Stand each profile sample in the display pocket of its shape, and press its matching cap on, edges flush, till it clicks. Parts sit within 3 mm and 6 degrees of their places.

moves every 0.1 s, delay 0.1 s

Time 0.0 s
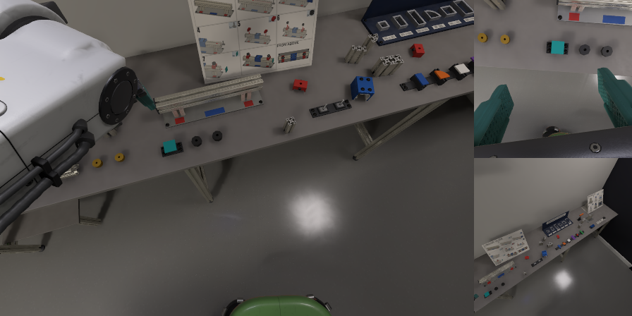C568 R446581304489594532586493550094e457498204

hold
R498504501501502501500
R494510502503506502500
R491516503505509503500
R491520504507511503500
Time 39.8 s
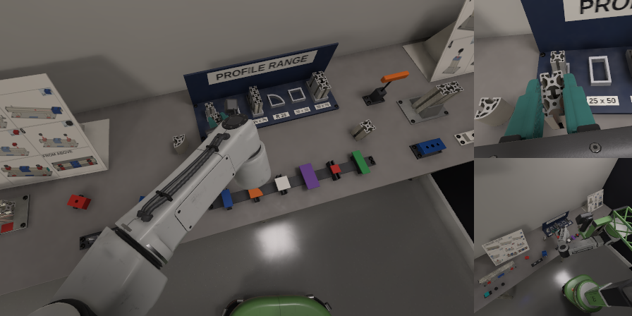C568 R491629334474555580595500531025e462554227

R536514512
R522510507500503500500e508515509
R511506504
R504503502
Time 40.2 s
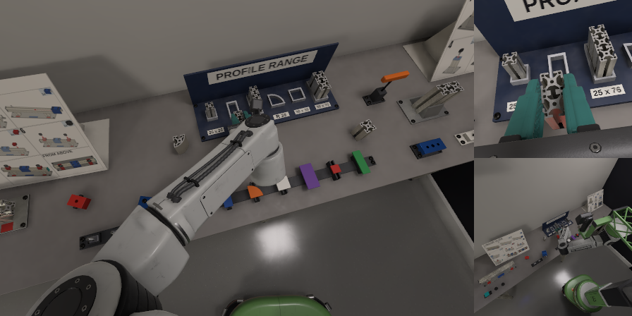C568 R499632337478555581597501526025e465559232

hold
hold
R500499500
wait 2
R497501511
R494503523
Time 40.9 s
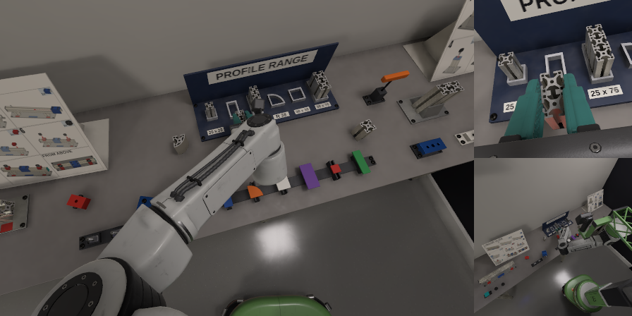C568 R499633340478555581596500526025e465559234

R492504534
R490504540
R489505539
R491507533
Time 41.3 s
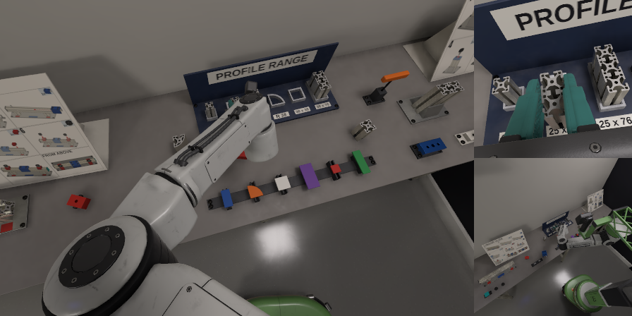C568 R495635354478555581596500526025e469558246

R494510521
R498513510
R499513503
R500512500
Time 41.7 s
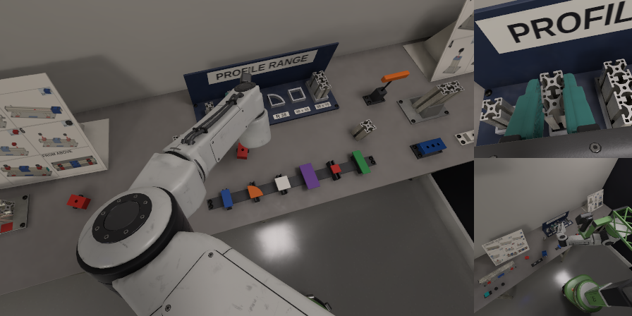C568 R493640360478555581596500526025e473560252

R500510499
R500509499
R500505500
hold
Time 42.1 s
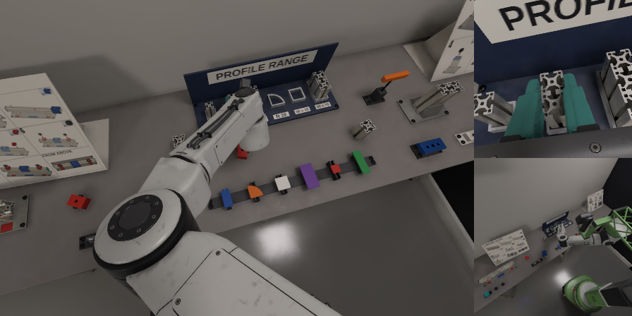C568 R493643360478555581596500526025e474563252

hold
R500500500500500500513
hold
hold
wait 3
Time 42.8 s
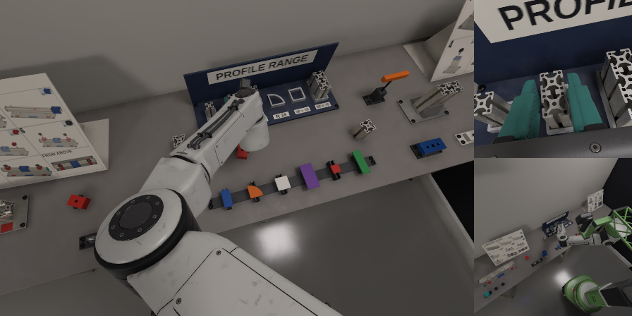C568 R493643360478555581597500526038e474563252

R500499500
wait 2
R501493496
R502487493
R500484490500501500500
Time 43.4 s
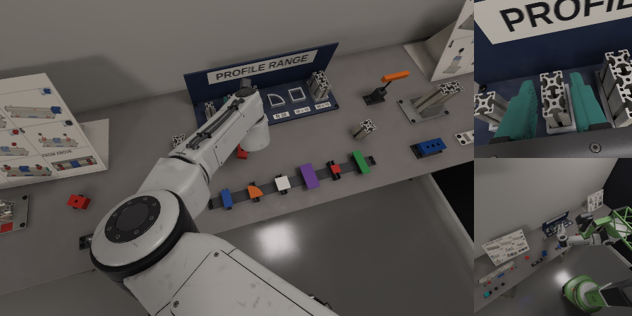C568 R493641359478555581596500526038e473561250

R497485488500503500517
R486489483500508500500
R477493478500513500500
R467495473501518500500
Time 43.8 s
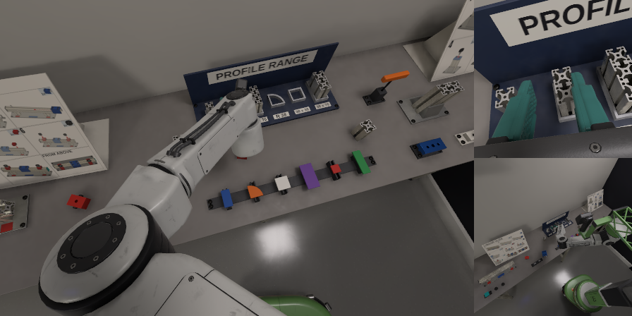C568 R487636351489554583599501513054e466554243

R461496468501521499500
R457498464500523499500
R456498463500523500500
R455500463500522500500
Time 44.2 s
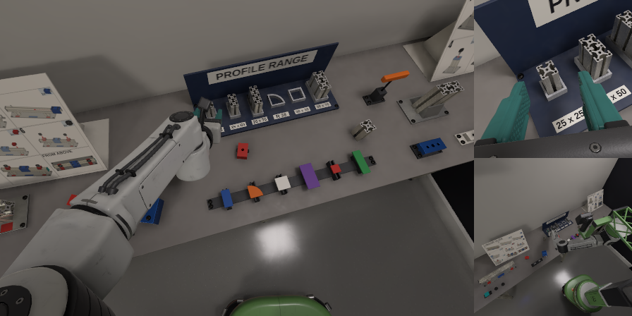C568 R472635338513554583599500485055e459544229

R455501464500520500500
R459503467500515500500e499505485
R464505471500509500500e501507490
R473505479500505500500e502508493
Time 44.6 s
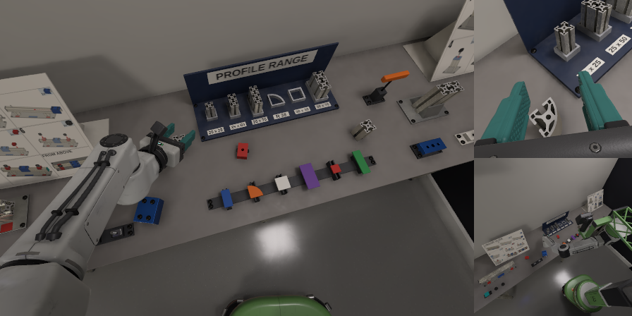C568 R454636324531554579593500464055e458546221

R483504487
R492502494
R496501498
hold
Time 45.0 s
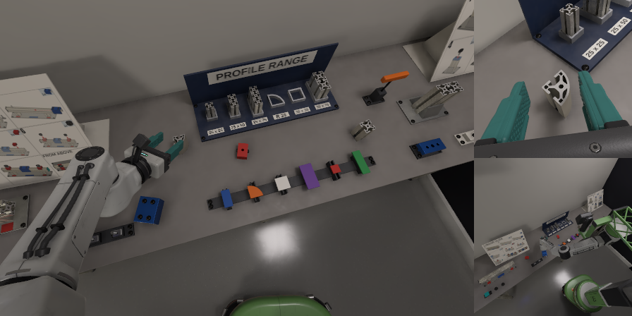C568 R449638320532554578592500462055e458548219

R500500500
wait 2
R502509504
R504518509
R507525512
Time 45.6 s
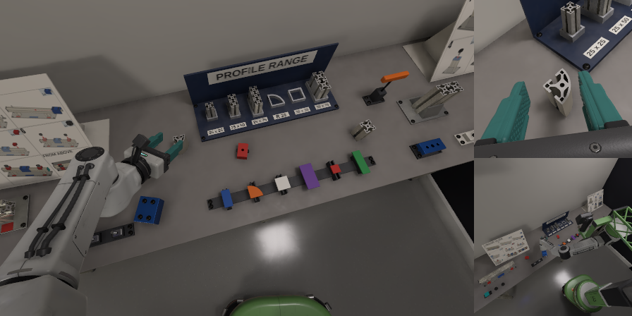C568 R450641322532554578592500462055e460551222

R506525513
R505520511500500500500
R504514508499500500471
R502507504
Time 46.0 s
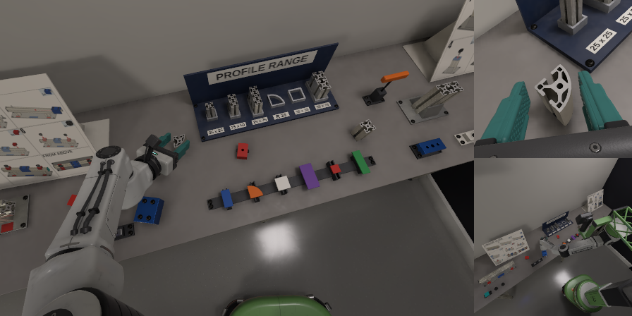C568 R452650326533554578592500461055e464559228

R500503501500500500500
hold
hold
hold
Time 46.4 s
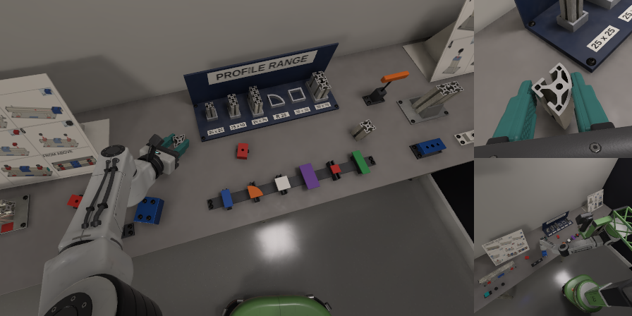C568 R452651327533554578592500461036e464560229

hold
hold
R500493500
R501485500500499500500
R503479502500496500500
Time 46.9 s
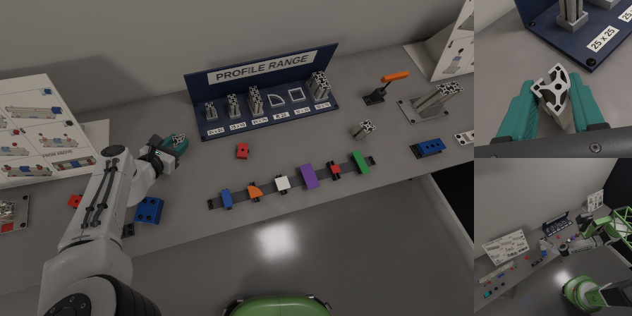C568 R452649327532554578592500462036e463557228

R506477504500492500500
R511475507500485500500
R517474509500477500500
R522474511500472500500
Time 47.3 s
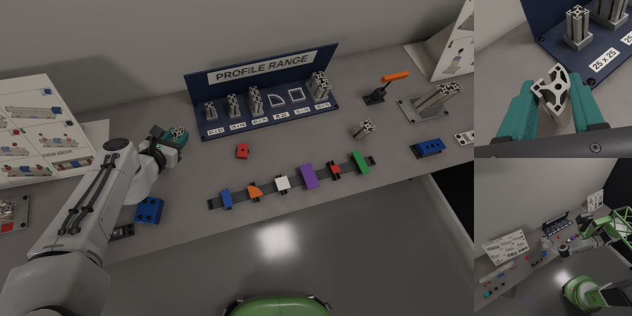C568 R455639329519554582597500478036e458546222

R524475511500471500500
R525481511500475500500e501504501
R526488511500480500500e505517505
R523496509500488500500e506518506
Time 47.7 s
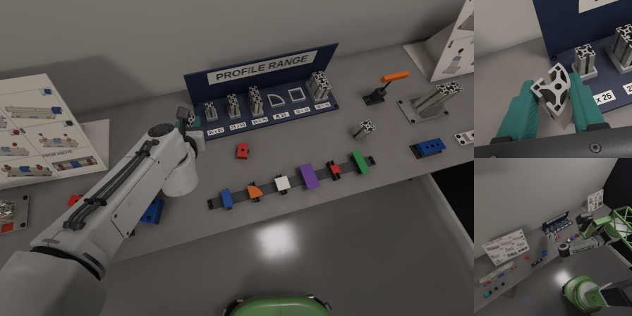C568 R467630334485554582598500518036e458545223

R518501507501495500500e505513507
R510503504e503508504
Re501503502
hold
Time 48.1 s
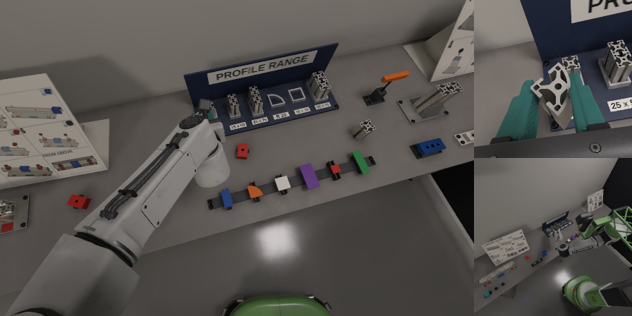C568 R472631336481554582597500523036e459549224

hold
R500499500
B500496500
B499486501
B498473502
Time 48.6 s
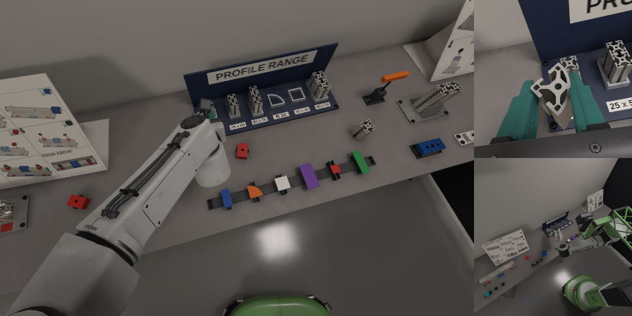C568 R472631336481554582597500523036e461549224

B497461502
B497454503
B497452503
B496455502
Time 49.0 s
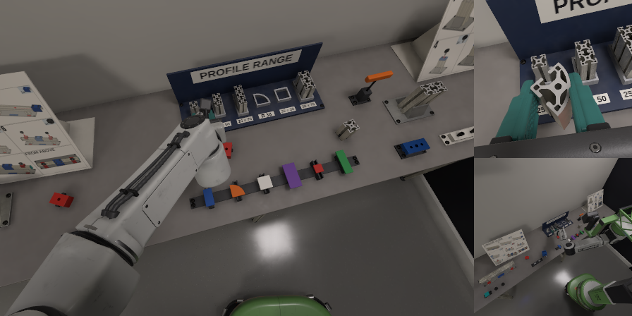C568 R472631336481554582597500523036e462549224

B497462502
B498473502
B499487501
hold
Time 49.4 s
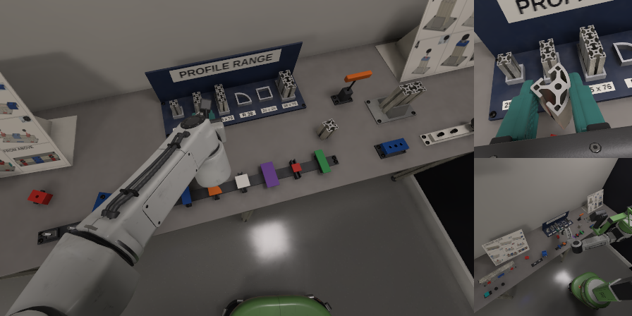C568 R472631336481554582597500523036e459549224

hold
hold
hold
hold
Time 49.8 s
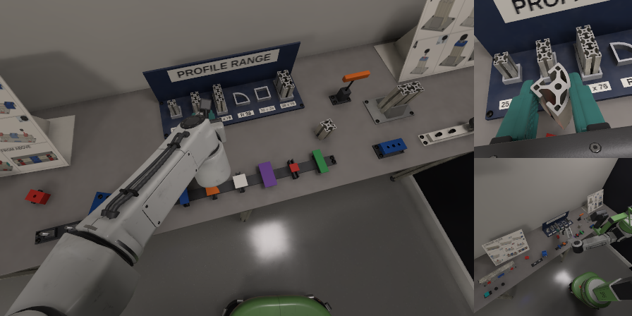C568 R472631336481554582597500523036e459549225

hold
R504500502500494500500
R509501504500487500500
R516502506500479500500
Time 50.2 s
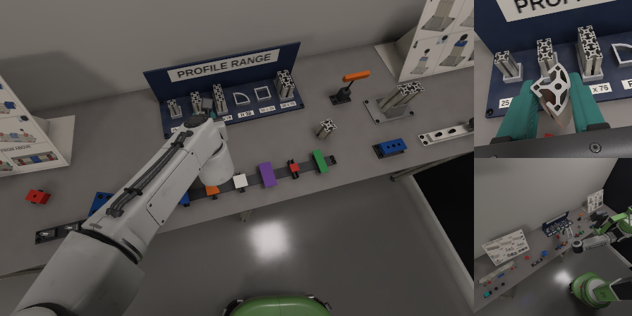C568 R474631337471554579594500535036e461552226

R520503507500473500500
R524504508500470501500
R526505508500468501500
R529505508500467501500
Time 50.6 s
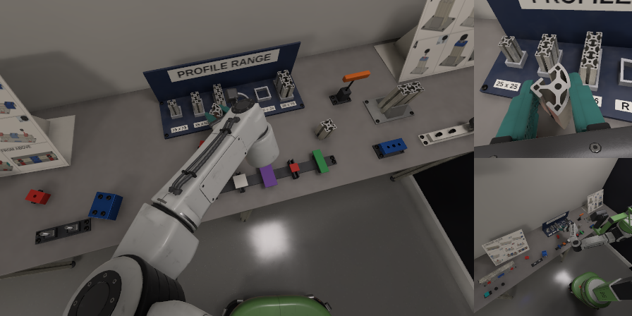C568 R484633341441554560571500571036e472570238

R533506508500468500500
R537507509500472500500
R538508509500478501500
R531507508500487501500
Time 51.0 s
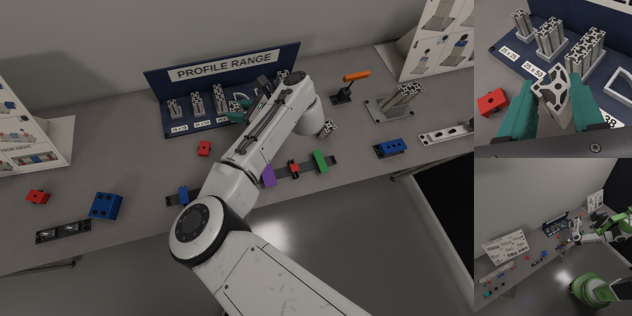C568 R497635344424554536543500590036e493581257

R522505506
R511502504
R505501502
R502500501
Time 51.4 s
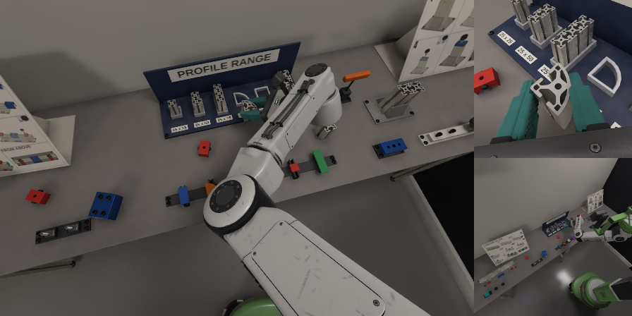C568 R503637346422554533539500592036e499583262

hold
hold
hold
R497501511
R494502523
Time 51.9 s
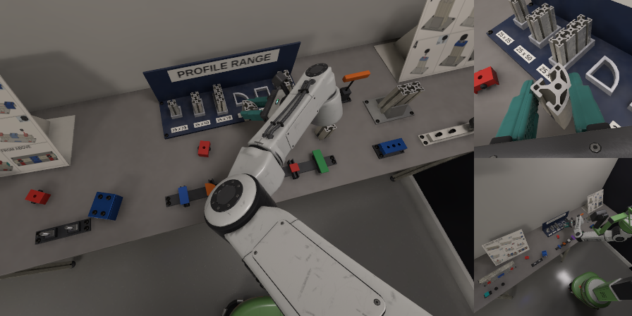C568 R502637350422553533539500592036e500582263

R491504535
R491506540
R491506540
R492507534
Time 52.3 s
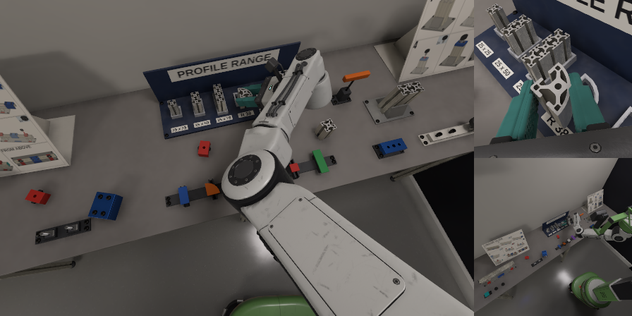C568 R498640365422554532539500592036e508578274

R495510522
R498513511
R499513504
R500512501
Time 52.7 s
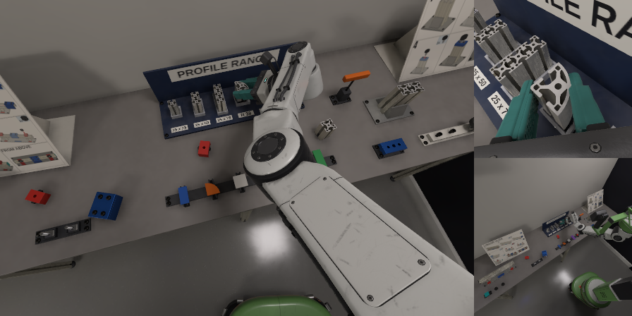C568 R497645370422553533539500592036e515576279

R501510500
R500513499
hold
hold
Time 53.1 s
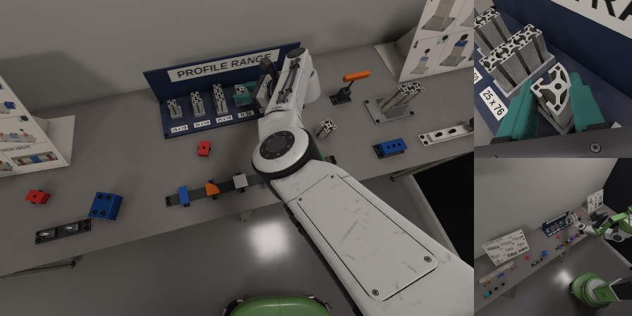C568 R497648370422554533539500592036e518577280

R500501500500500500519
R500500500
hold
hold
hold
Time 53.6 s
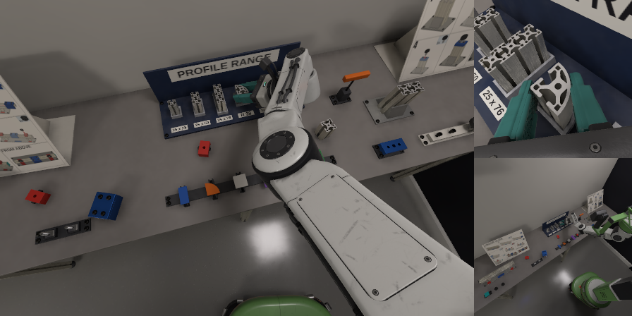C568 R497648370422554533539500592047e518577280

hold
hold
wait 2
R503493498
R507487496
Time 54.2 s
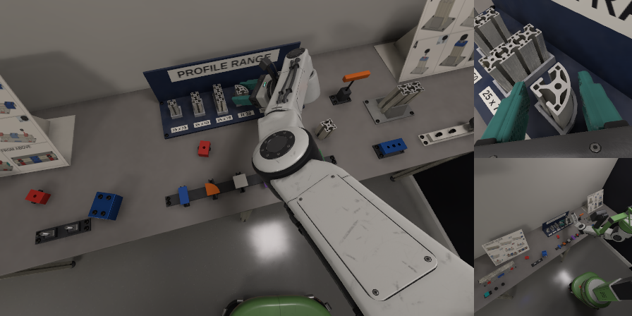C568 R498647370422554533539500592055e517577280

R510484495
R514485494500502500500
R523488490500507500500
R534491485500512500500
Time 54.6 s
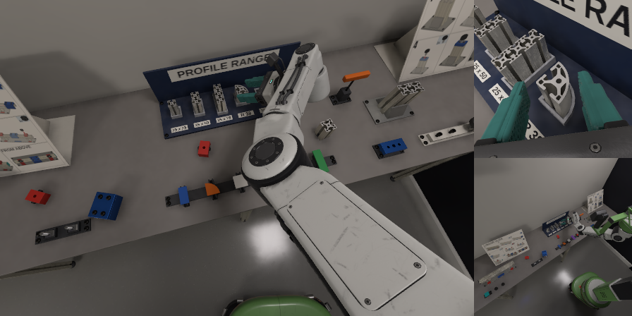C568 R504641367424554537543500590055e512578276

R544493480499517500500
R551494477499520500500
R555495475500521500500
R557496475500521500500
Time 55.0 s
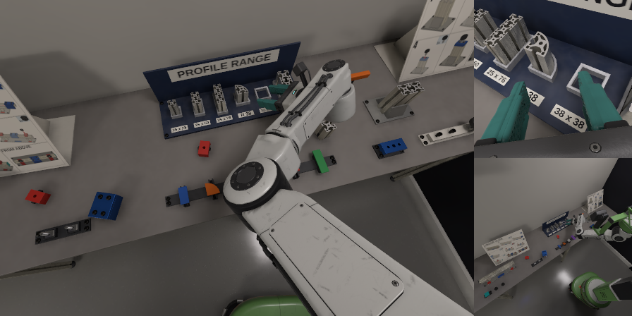C568 R525639358437554556566500575055e505583267

R556496475500521500500
R556497475500521500500
R557498474500520500500
R556499474500517500500
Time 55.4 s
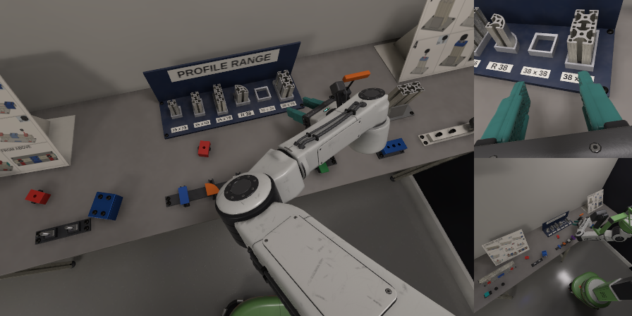C568 R549637347457554572585500552055e503584264

R551501476499513500500
R543504479499509500500
R531505484
R520504489
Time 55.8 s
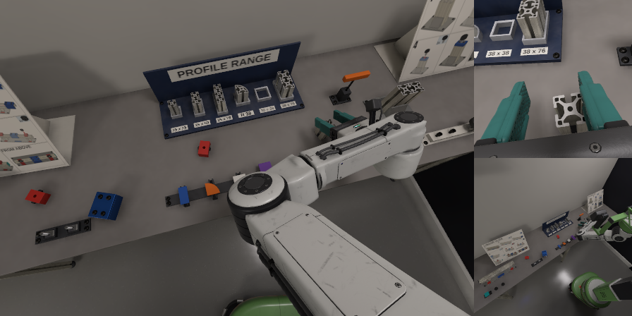C568 R567639338467555577592500540055e509587265

R510502495
R504501498
hold
hold
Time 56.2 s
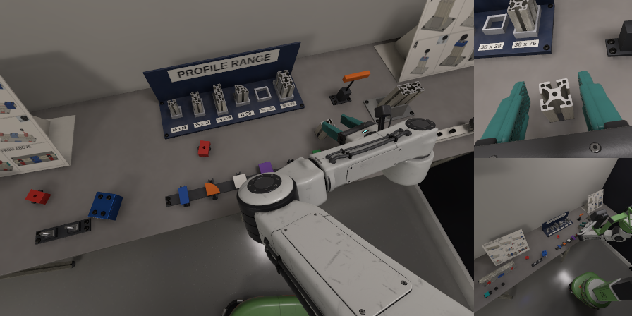C568 R570639337467555577592500540055e511588265

hold
R498508504
R496518508
R494524512500499500500
R493525513501498500500
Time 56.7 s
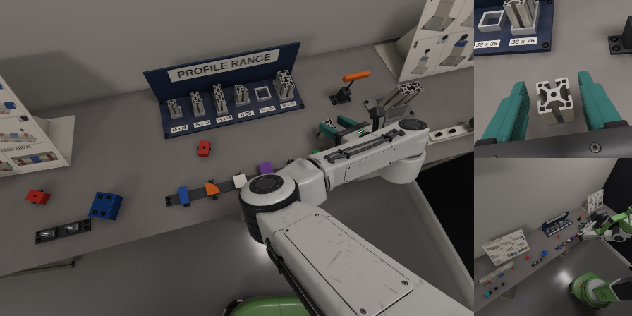C568 R568647340466555576591500541055e513589265

R494520510
R497514506500500500471
R498507503
R499503501
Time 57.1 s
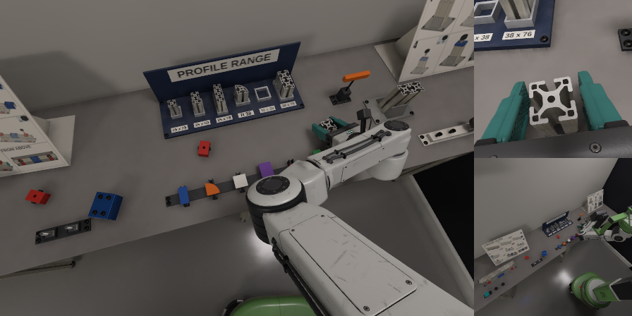C568 R566652343465554576591500541050e515590265

hold
hold
hold
hold
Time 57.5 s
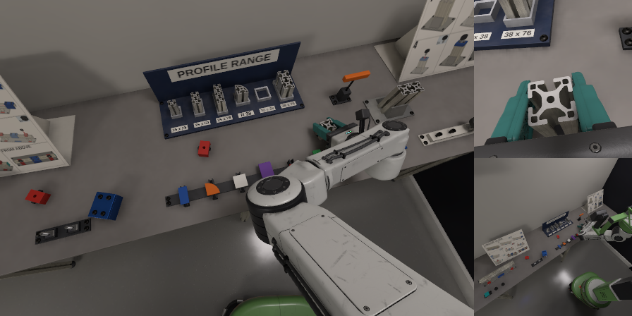C568 R566652343465554576591500541042e515590265

hold
R500492500
R499484501
R493480503500501500500
R484480506500502500500
R468480512500505500500
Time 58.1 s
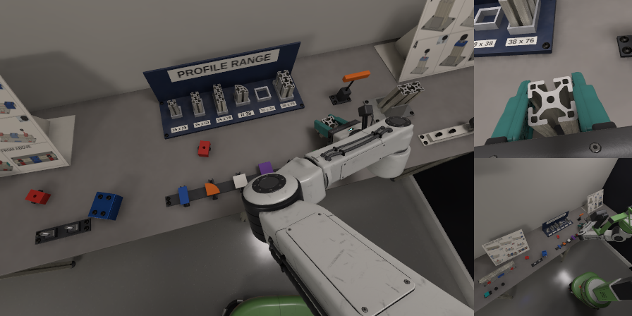C568 R563645344467554577592500540042e510587265

R455482517500507500500
R445484520500508500500
R443486521500508500500
R443491520500507500500
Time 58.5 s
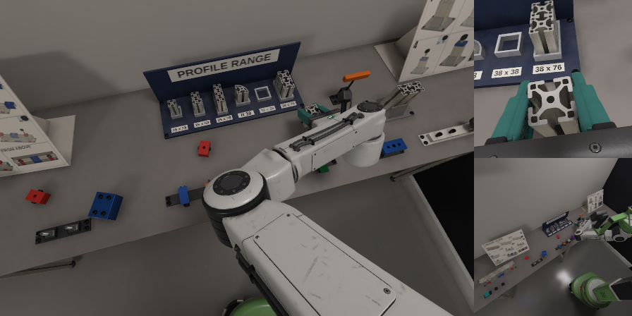C568 R545639351474554580595500531042e491575262

R448497518500505500500
R462502513
R476503508
R488502504
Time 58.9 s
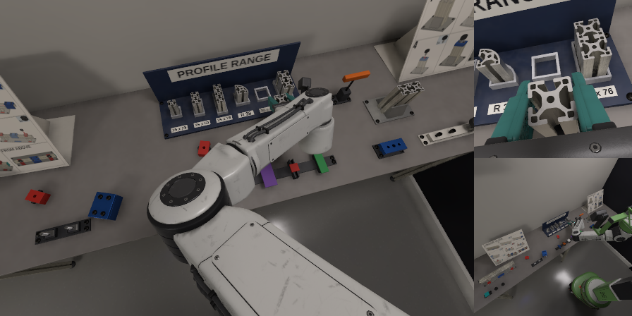C568 R526639358479554581597500525042e483568259

R494501502
hold
R500499500
hold
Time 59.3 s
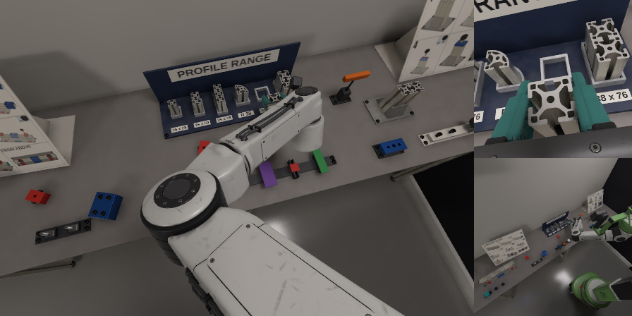C568 R524639358478554581597500525042e482568259

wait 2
R497501510
R494503522
R492504535
R491505540500501499500
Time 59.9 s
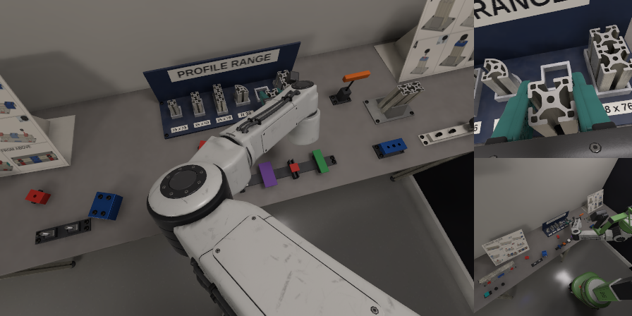C568 R521640369478554581597500526042e486567264

R490506539
R491507533
R495510521
R498513510
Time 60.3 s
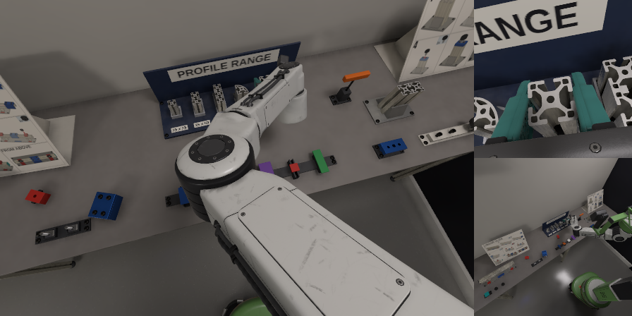C568 R518644381479554581597499525042e493565273

R500513502
R500511500
R500510499
R500509499
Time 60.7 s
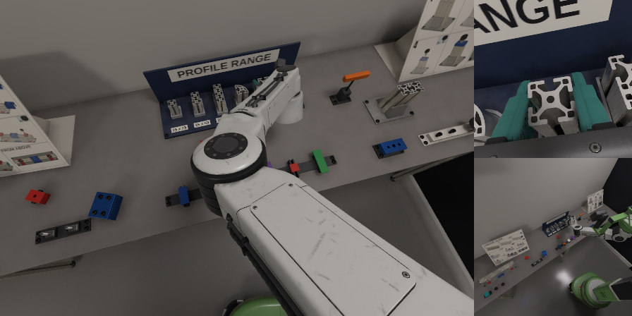C568 R518649381480554581597499525042e496568273

R500505500
R500501500
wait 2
R500501500500500500513
R500500500
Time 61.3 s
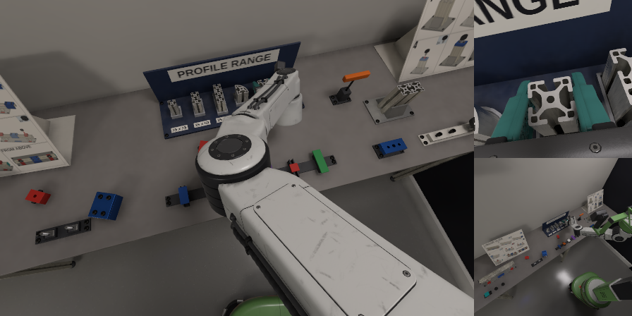C568 R518650381479554581597500525042e497569274

hold
hold
hold
hold
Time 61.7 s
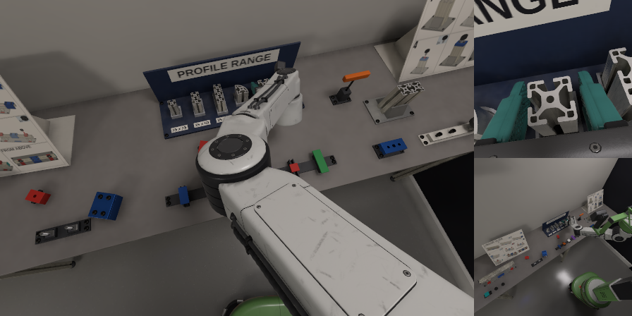C568 R518650381479554581597500525055e497569274

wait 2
R501493496
R502485492
R503476487
R506473482500500500486
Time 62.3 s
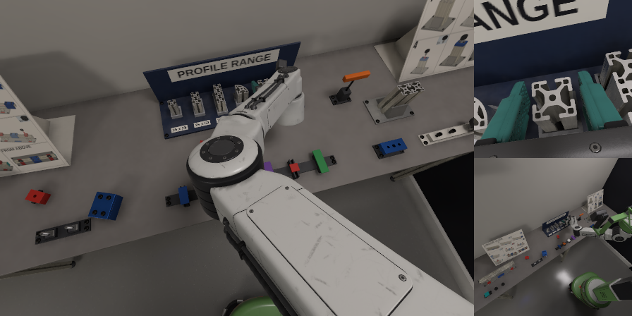C568 R519643377479554581597500525055e492566271

R513475471
R521482460499500500500
R528492451
R533499447
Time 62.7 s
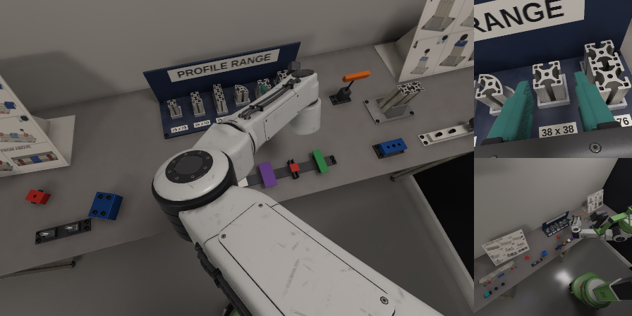C568 R528637360480555581597500525041e484566264

R536504444499500500500e498521477
R535505444
R535506444
R536507444499499500500
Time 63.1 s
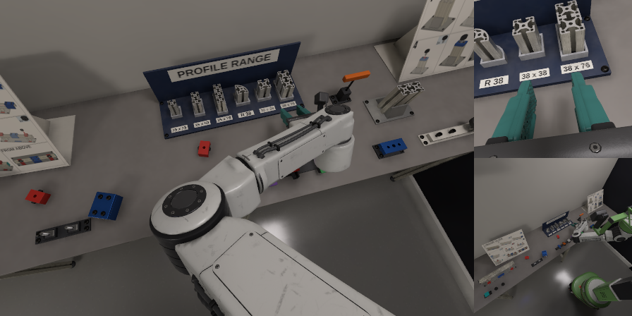C568 R543639336480556580597500524041e484574255

R536507444
R536507445e513523487
R533508449500500500500e515523487
R530509454e516521490
